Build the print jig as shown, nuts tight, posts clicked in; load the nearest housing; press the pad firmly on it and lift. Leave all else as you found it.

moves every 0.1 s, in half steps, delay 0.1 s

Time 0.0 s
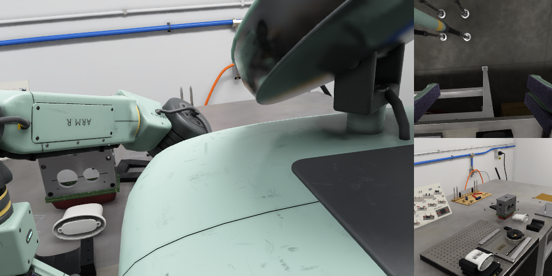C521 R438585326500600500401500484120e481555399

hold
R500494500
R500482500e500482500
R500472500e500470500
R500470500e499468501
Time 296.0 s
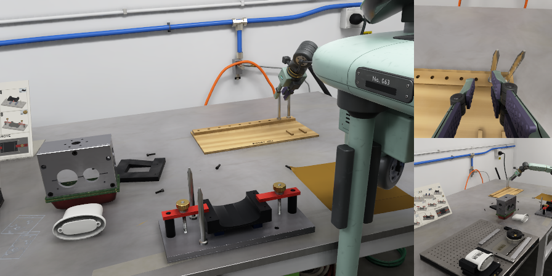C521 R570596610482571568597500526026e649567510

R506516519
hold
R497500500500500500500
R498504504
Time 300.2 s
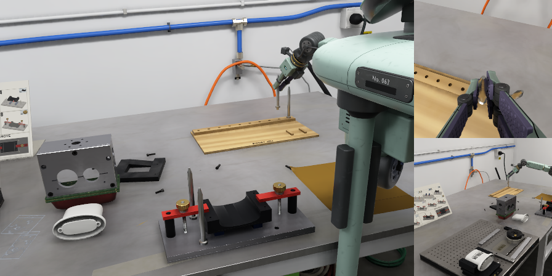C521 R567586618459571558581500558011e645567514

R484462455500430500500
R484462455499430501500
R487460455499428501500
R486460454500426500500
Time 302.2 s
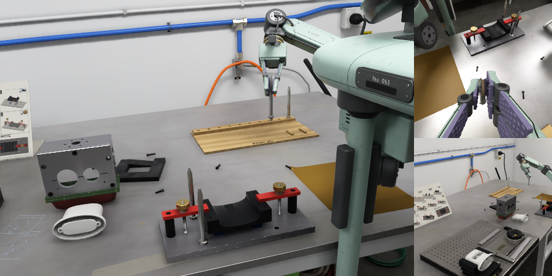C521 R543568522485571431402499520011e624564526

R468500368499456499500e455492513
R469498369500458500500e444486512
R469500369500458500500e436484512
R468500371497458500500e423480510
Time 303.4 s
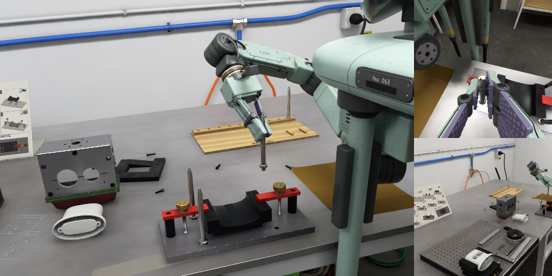C521 R527579456534570438412500452011e582565533

R495536483
hold
R500500500
hold
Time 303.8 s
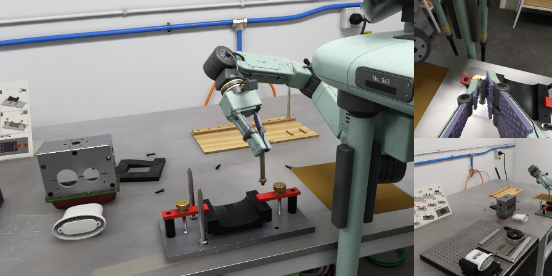C521 R526585453534570438412500452011e581567533

R500494494
R505470469
R509450441e470478487
R513464427e459492491
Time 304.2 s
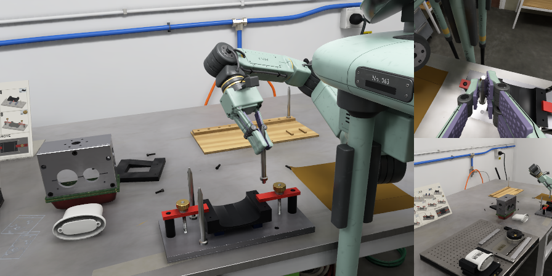C521 R526581449534571438412500452011e580565533

R513500427e463504495
R511546440e479512500
R510576448
R508586461
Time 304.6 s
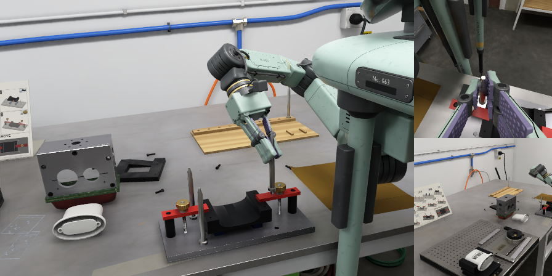C521 R529584435534571438412500452011e573564531

R504580472
R502550485
hold
hold
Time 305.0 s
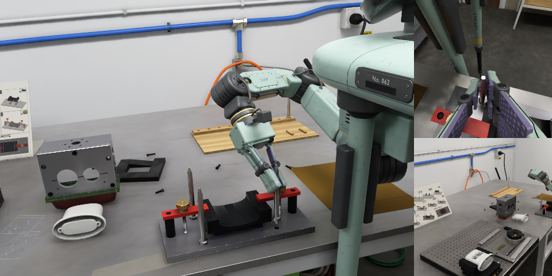C521 R530597429534570438412500452011e570569532

hold
R501502501
R501506501
R501510501e506498500
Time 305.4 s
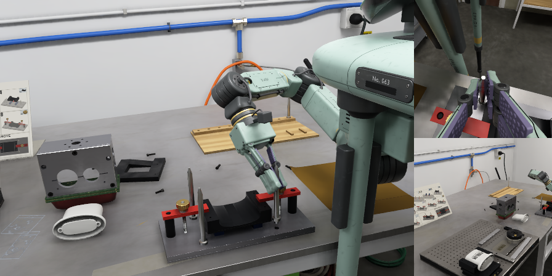C521 R530597429534571438412500452011e570569532

R501514501
R500514500
R500514500
hold
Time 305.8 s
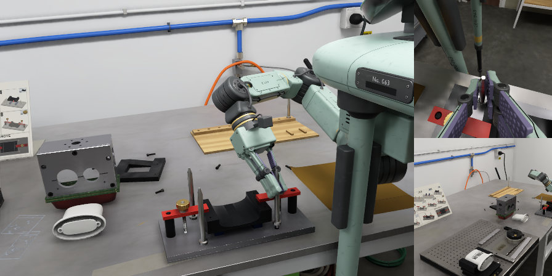C521 R530600429534570438412500452011e571570532

hold
hold
R499506501
R497512500
R497514500
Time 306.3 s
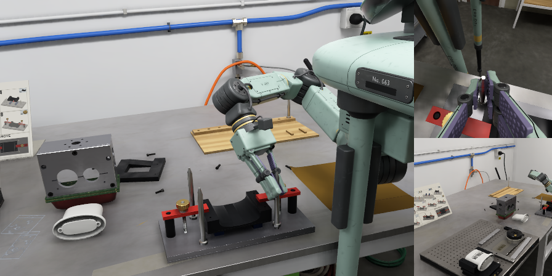C521 R530601429534570437412500452011e571571533

R500514500
R500518500
R500520500
R499508501503500500500
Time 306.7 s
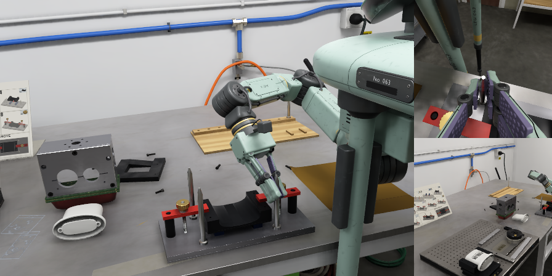C521 R530603429534570437412500452011e571572533

R499494501
R499492501
hold
R499490501
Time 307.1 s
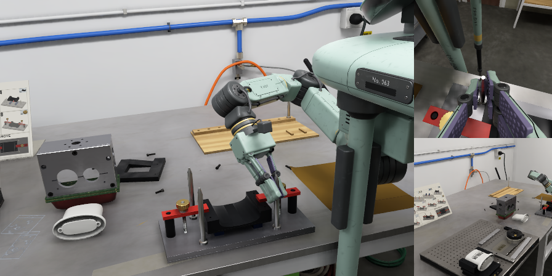C521 R530603429534570438412500452011e570572533

hold
R499492501500500500515
R499494501
R499500501
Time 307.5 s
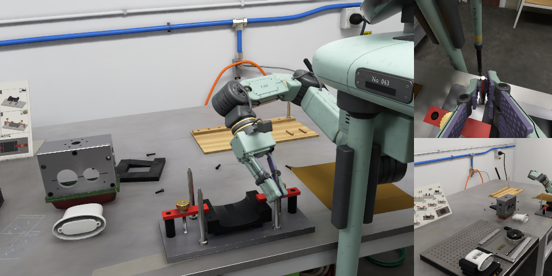C521 R530602429534570437412500452014e570571533

hold
hold
R501502501
hold
hold
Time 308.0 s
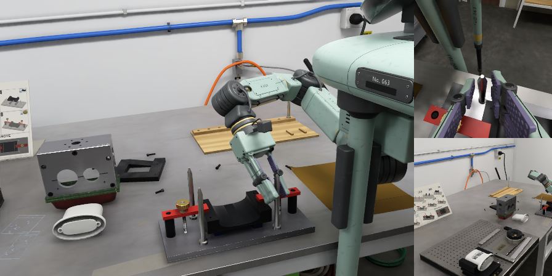C521 R530603429534570438412500452026e570571533

hold
R489478518e507490499
R482458543500504500500
R490458573500518500500
R506474585500532500500
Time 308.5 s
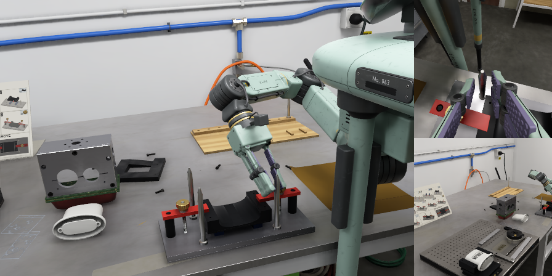C521 R528598434533571437412500453026e573570533

R511486563500526500500
R506496522
hold
hold
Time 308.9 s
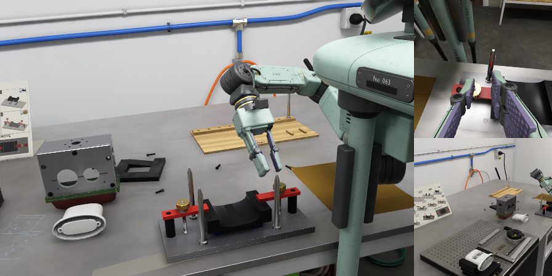C521 R529595446523570433405499468026e588573536

Re502486496
Re515466490
Re524446482
Re525440477
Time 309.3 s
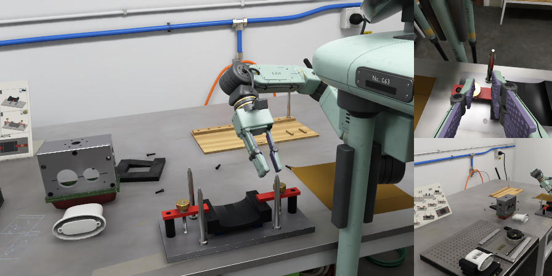C521 R529595445523571433406500467026e589569535

Re524436473
Re521442473
hold
hold
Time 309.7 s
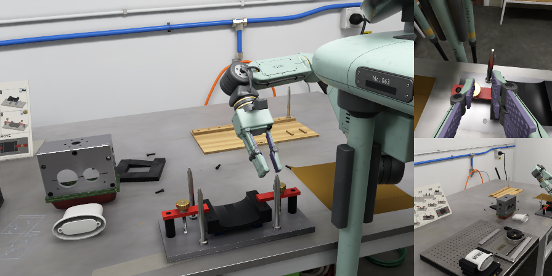C521 R529595445523571433406500467026e594557529

hold
R516500550500526500500e571550517
R530502602500552500500e644588517
R541502633500566500500e685582491
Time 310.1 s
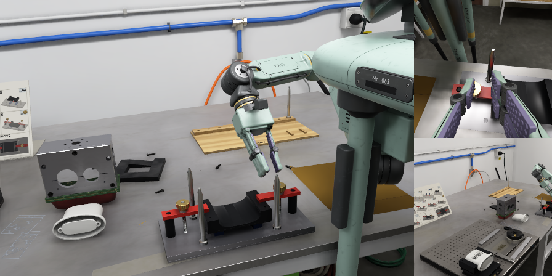C521 R530595448520571432404500473026e599559530

R541504627500566500500e672550456
R538504627501566499500e661530434
R539504628501564499500e636520424
R541502630501564499500e615518422
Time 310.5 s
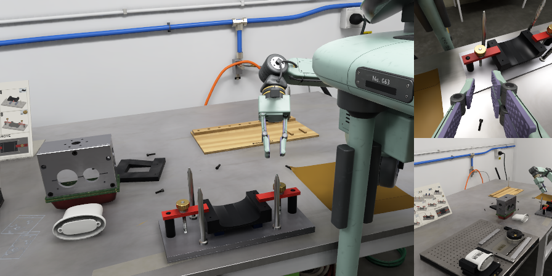C521 R538595475485570430402499520026e635572523

R541502630501566499500e597510419
R539504628501566499500e578504422
R539504631501566499500e564498427
R538504630500564500500e548494436
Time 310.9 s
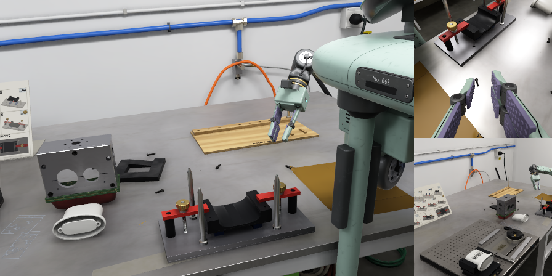C521 R546596502455570445422500563026e656575507

R539504631501564499500
R542504634501566499500
R541502630501566499500e521478454
R541502630500566500500e514470458
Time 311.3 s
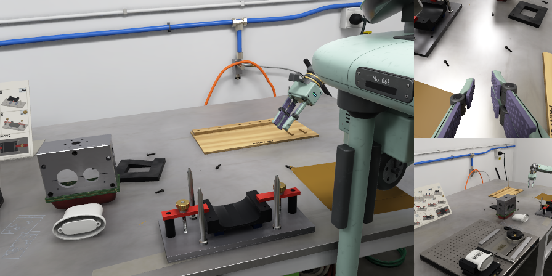C521 R555597529436570470458500591026e665574495

R542502634501568499500
R542502634501568499500
R542502631503566500500e495472488
R544504630503566500500e493484501
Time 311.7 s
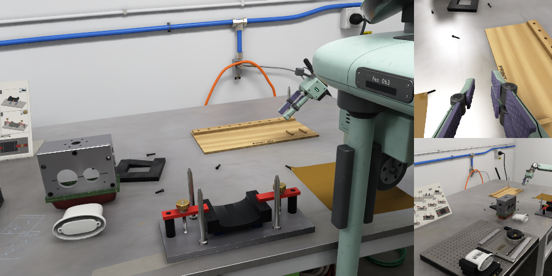C521 R564597557429571502504501600026e666567488

R544502630501566499500e489490512
R543500636501568499500e484494525
R543502633503568500500e480500534
R542502631503566500500e475502541
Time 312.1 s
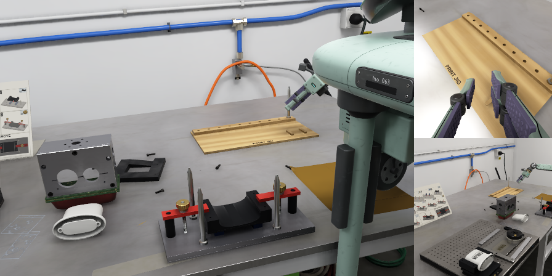C521 R573598584439571534549501587026e664566491

R542502628503564500500e467504551
R538506621501558499500e460496552
R534510604501546499500e462498547
R519506563503528500500e476498530
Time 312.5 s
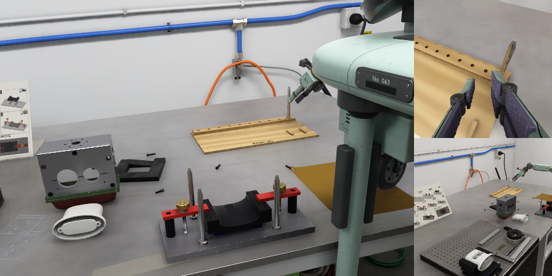C521 R582599610459571557581501558026e658567501

R506502522
hold
hold
hold
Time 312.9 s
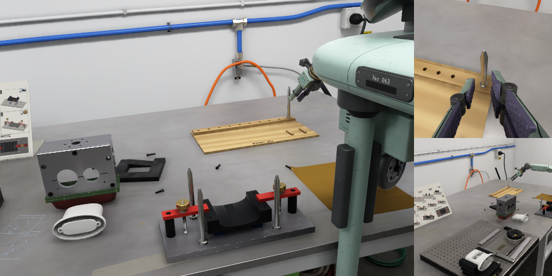C521 R585600618466571562588500548026e655567504

hold
hold
R497500500
hold
R499502501
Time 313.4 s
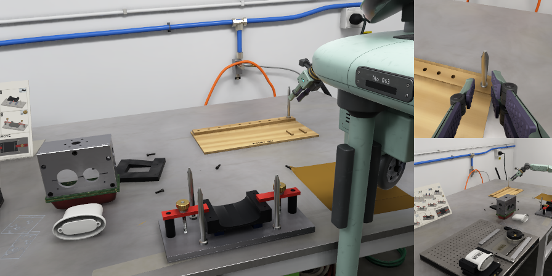C521 R585600618466570562588500548026e655567504

hold
hold
R492504518
R485508535
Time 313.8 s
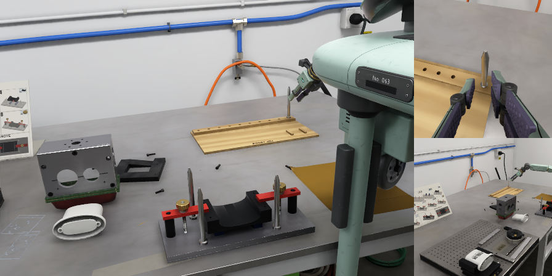C521 R585600618466570562588500548026e655567505

R479512543
R482512540
R489506526
R497502511
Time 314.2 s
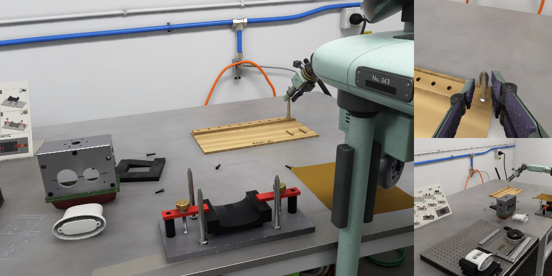C521 R581602627466571562588500548026e649569511

R500500503
hold
hold
R500500500500500500474
hold
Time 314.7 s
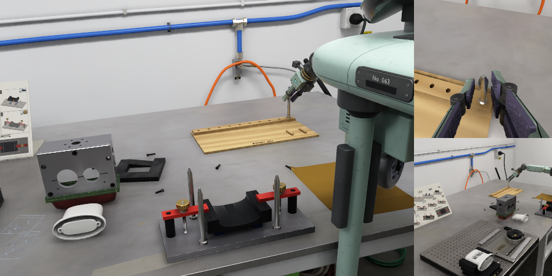C521 R580602627466570562588500548026e648569513

hold
hold
hold
hold
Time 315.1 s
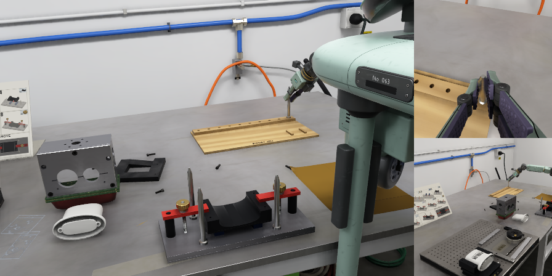C521 R581602627466570562588500548011e648569513

hold
hold
hold
hold
R500478500
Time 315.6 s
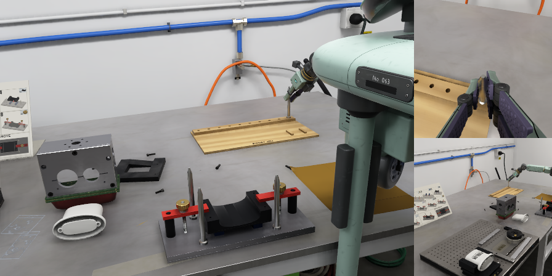C521 R581602627466570562588500548011e648569513

R497456497500498500500
R494442484500484500500
R488446468500466500500
R484458452500448500500
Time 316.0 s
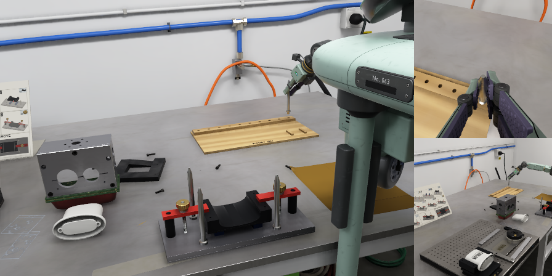C521 R580594625462571560584500554011e648568512

R480470445500438500500
R487482461500456500500
R494494484
R497500497500496500500
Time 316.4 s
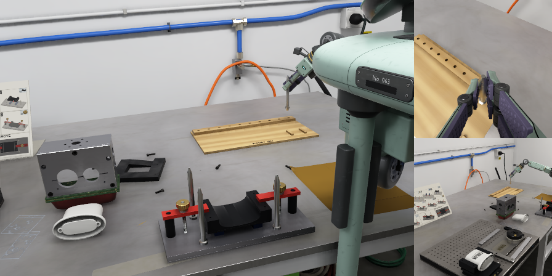C521 R577588617445571544562500578011e650573513

hold
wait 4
R501498499
hold
hold
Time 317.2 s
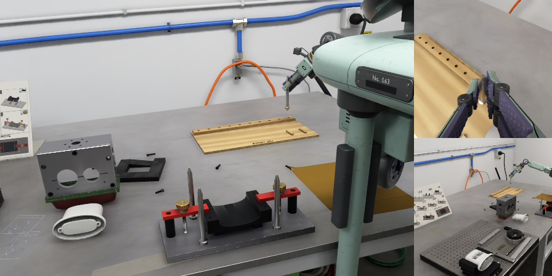C521 R577588616445571544562500579011e649574513

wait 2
Re499480493
Re497456484
R500498500e494446481
Re491446481
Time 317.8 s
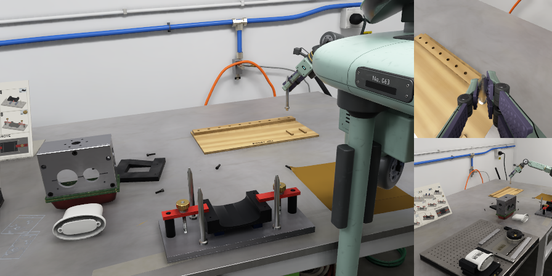C521 R576589616444571544562500579011e649570512

Re490454485
hold
hold
hold
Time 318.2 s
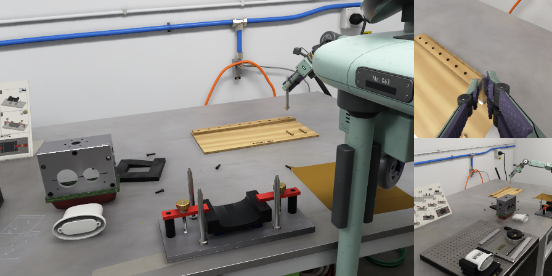C521 R576588616445571544562500579011e648561509

R492490473500472500500e506538516
R482478447500442500500e500556530
R478474434499430501500e485544535
R476474431499426501500e470526538
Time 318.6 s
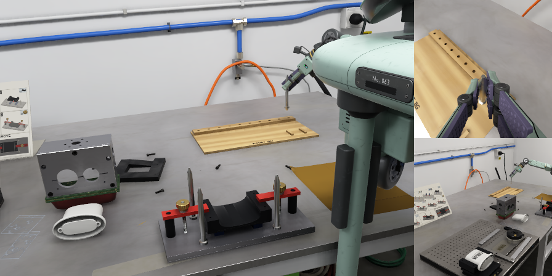C521 R575586611438571533546499589011e648567511

R476476431500426500500
R476478428500426500500
R470482412500430500500
R464486393500436500500e485496508
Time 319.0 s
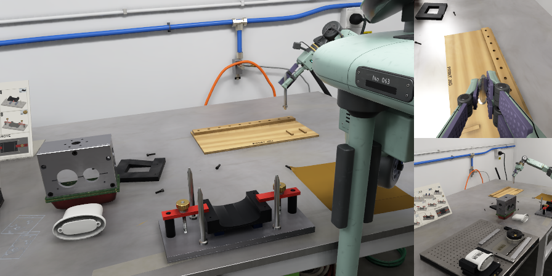C521 R570581597429571497496499600011e641571519

R460490375499440499500e502492496
R458494369499444499500e510500491
R455498363497444500500e510506494
R458500363497444500500
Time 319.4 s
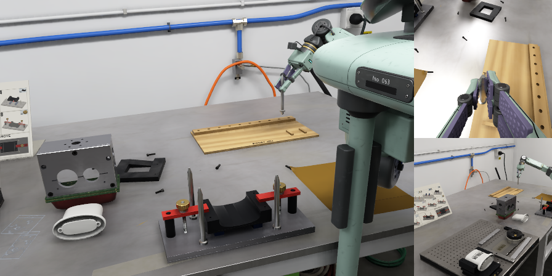C521 R562579573437571469455499589011e641570519

R460498365499444501500
R458498366500446500500
R458500366499450499500e487500509
R457500364497456500500e487498509
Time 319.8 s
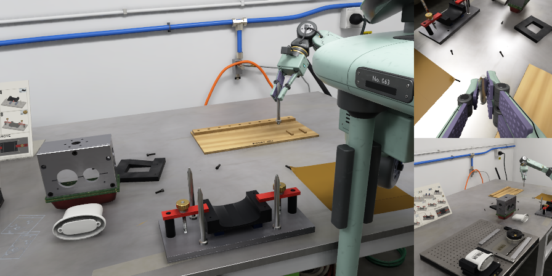C521 R553579545453571448425499566011e641572520

R458498366497460500500e481496512
R458498369499460501500e474496515
R458500369500460500500e465490518
R458500366500462500500e456492523
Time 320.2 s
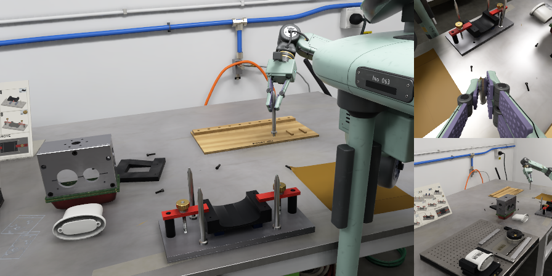C521 R544579518471571436409500541011e637571522

R459498367500462500500e440500532
R458502369497464500500e429500534
R457512367497468500500e425494530
R458526369499474501500e429488523
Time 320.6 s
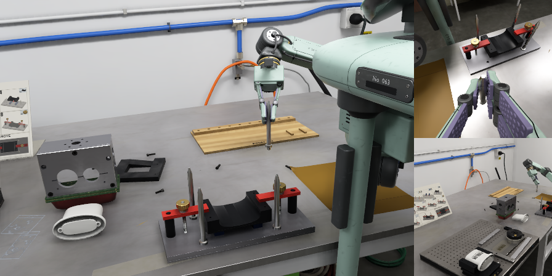C521 R535580491489571431401500515011e626570527

R460544377499486501500e442490517
R461560384e450494513
R469570402e457498509
R476566422500500500500e464498508
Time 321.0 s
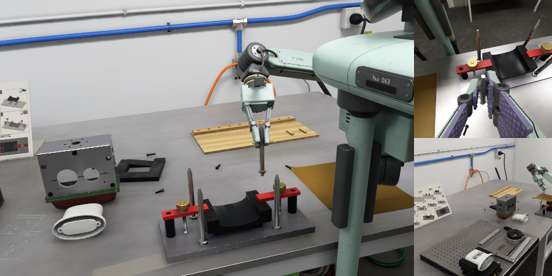C521 R527588465498571429400500503011e612567531

R487540458
R495516486
hold
hold
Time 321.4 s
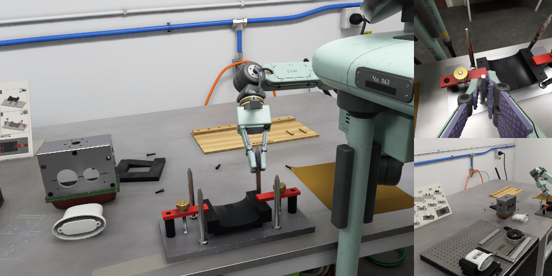C521 R523597455499571429400500502011e607567532

R501502501
R504504502
R504510502
R500514500
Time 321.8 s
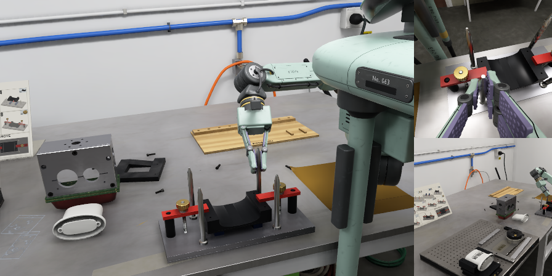C521 R524598455498571429400500503011e608568532

R500516500
R500514500
R500508500
hold
